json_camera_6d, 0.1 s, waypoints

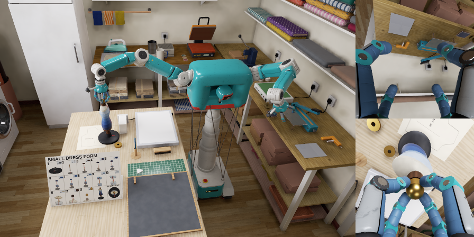R -483 -117 1696, -4 81 59, 7 -59 81, 22, tips 0 -18 122, 19 0 123, 0 18 122, -17 0 123. L 633 -34 1564, 52 44 73, -84 12 52, 84, tips 0 48 123, 49 0 123, 0 -49 123, -49 0 123. Base. Camera 1257, 4 -80 -60
{"right": {"position": [-0.483, -0.117, 1.696], "rotation": [-0.997, -0.078, 0.030, 0.070, -0.588, 0.806], "gripper": 0.022, "thumb": [0.000, -0.018, 0.122], "index": [0.019, 0.000, 0.123], "middle": [0.000, 0.018, 0.122], "ring": [-0.017, 0.000, 0.123]}, "left": {"position": [0.633, -0.034, 1.564], "rotation": [-0.140, 0.888, -0.438, -0.845, 0.124, 0.521], "gripper": 0.084, "thumb": [0.000, 0.048, 0.123], "index": [0.049, 0.000, 0.123], "middle": [0.000, -0.049, 0.123], "ring": [-0.049, 0.000, 0.123]}, "base": [0.000, 0.000, 0.000]}

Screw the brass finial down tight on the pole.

{"right": {"position": [-0.483, -0.114, 1.697], "rotation": [-0.982, 0.075, -0.171, -0.182, -0.589, 0.788], "gripper": 0.024, "thumb": [0.000, -0.019, 0.122], "index": [0.020, 0.000, 0.122], "middle": [0.000, 0.020, 0.122], "ring": [-0.018, 0.000, 0.122]}, "left": {"position": [0.633, -0.034, 1.564], "rotation": [-0.139, 0.887, -0.440, -0.847, 0.123, 0.517], "gripper": 0.085, "thumb": [0.000, 0.048, 0.123], "index": [0.050, 0.000, 0.123], "middle": [0.000, -0.050, 0.123], "ring": [-0.049, 0.000, 0.123]}, "base": [0.000, 0.000, 0.001]}
